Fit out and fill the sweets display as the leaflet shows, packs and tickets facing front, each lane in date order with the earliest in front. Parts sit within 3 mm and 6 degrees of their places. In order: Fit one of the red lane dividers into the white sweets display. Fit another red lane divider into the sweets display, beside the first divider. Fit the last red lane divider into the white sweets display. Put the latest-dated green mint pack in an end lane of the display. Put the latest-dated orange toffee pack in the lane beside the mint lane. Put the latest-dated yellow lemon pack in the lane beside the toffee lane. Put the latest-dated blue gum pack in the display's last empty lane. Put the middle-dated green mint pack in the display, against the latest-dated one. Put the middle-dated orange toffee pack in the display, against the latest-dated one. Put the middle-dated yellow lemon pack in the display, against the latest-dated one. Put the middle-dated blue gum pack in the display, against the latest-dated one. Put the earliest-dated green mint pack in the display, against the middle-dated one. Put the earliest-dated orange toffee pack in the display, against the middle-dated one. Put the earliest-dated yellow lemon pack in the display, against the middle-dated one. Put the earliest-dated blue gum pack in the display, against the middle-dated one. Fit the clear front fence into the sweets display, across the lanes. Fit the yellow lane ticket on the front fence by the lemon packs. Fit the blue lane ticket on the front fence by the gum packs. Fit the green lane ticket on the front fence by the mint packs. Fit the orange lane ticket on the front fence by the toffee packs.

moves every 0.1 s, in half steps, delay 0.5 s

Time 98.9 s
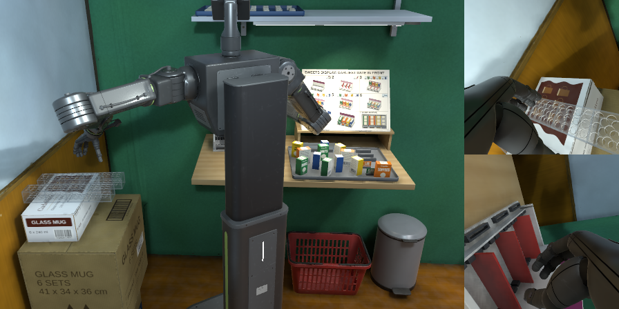C524 R523676738482582554402487488021t513523605i520556605m505555605r491534556l482533550e585638653 L370655604500600500581500442081t513510603i518411604m503410605r489410602l476412586e395586518

B509522447
B507517460
B503510478
hold
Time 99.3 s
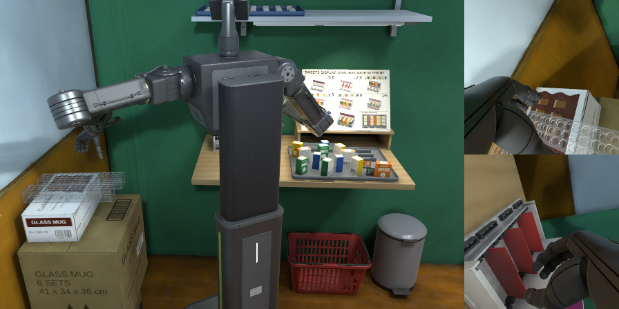C524 R530677735486582555401487495021t513523605i520556605m505555605r491534556l482533550e585638646 L368655613500600500577500436081t513510603i518411604m503410605r489410602l476412586e386586526

hold
hold
hold
hold
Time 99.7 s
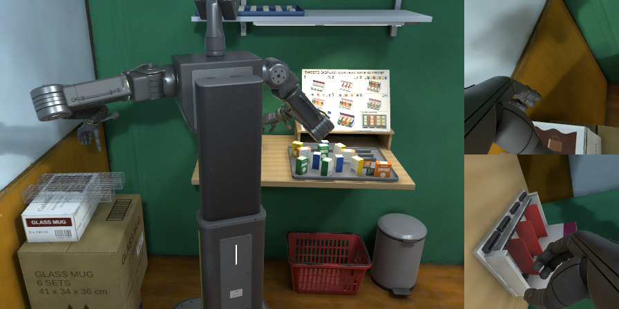C524 R543676728496582557401487511021t513523605i520556605m505555605r491534556l482533550e584638631 L363656634501600500565499424081t513510603i518411604m503410605r489410602l476412586e367586546

hold
hold
hold
hold
